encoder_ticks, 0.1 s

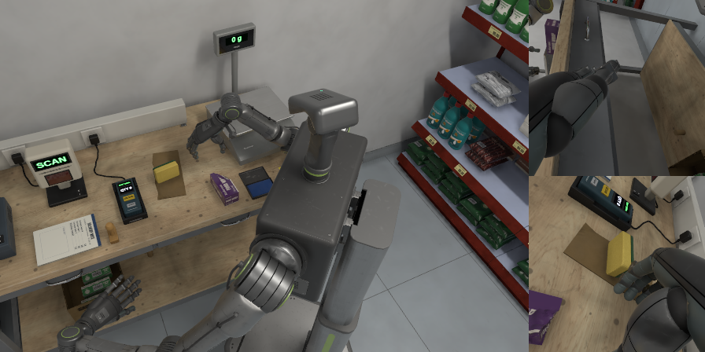R joints 15 34 128 42 -102 -3, 522 -345 1014, -4 -15 -99, 86 50 -11, 86, tips 18 4 148, 25 107 149, 5 108 149, -15 109 145, -32 109 129. L joints 23 21 57 81 -83 -149, 640 262 780, 54 -43 -72, 53 84 -10, 36, tips 66 -123 89, 32 -171 115, 5 -183 121, -21 -173 116, -47 -146 102. Torso joints 851. Camera -30 691 2230, 19 -63 -76, -94 -35 5
2217,2439,3500,2531,886,2013,86,18,4,148,25,107,149,5,108,149,-15,109,145,-32,109,129,2311,2288,2699,2965,1101,353,36,66,-123,89,32,-171,115,5,-183,121,-21,-173,116,-47,-146,102,851

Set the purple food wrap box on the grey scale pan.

2164,2443,3542,2670,931,1990,86,18,4,148,25,107,149,5,108,149,-15,108,145,-33,111,129,2311,2288,2699,2964,1101,353,36,66,-123,90,32,-171,115,5,-183,121,-21,-173,116,-47,-146,102,851
